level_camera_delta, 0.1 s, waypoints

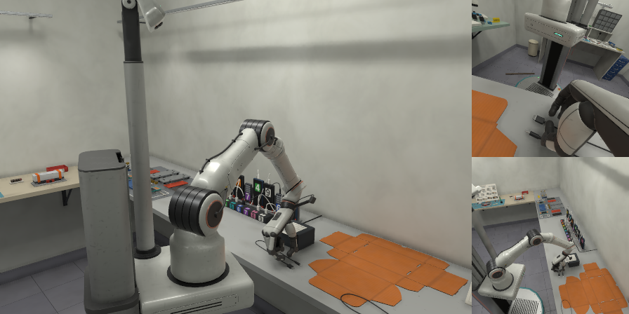R 190 734 1334, 22 94 -25, -85 6 -53, 2, tips 24 49 154, 26 84 157, 8 62 105, -14 57 93, -30 56 85. Base. Camera 1538, 0 24 97, 100 1 0

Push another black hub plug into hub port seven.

R500509498500500500501t500500500i500500500m500500500r500501500l500500500 B500499500
